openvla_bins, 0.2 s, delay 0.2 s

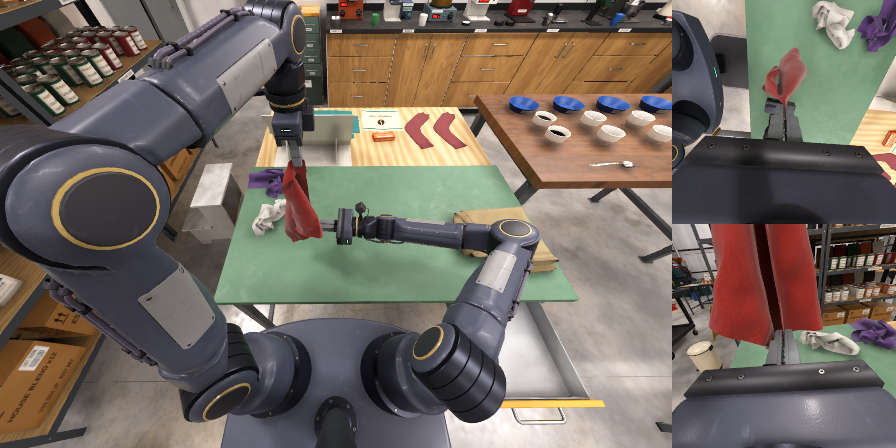R -67 4 722, -99 -3 11, 9 -82 56, 2. L -86 -144 501, 0 58 82, -3 -82 58, 2. Base. Head 0 55. Camera 1591, 0 -57 -82

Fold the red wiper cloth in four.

128 128 128 128 128 128 0 128 128 128 128 128 128 6 128 128 128 128 128
